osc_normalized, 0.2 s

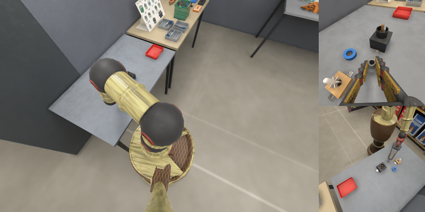R 429 -393 68, 20 -70 -68, -96 -27 -1, 22. Camera -10 126 937, 10 -45 -89, -97 -23 0

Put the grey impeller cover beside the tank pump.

[-0.001, 0.000, -0.003, 0.000, 0.000, 0.000, 0.36]
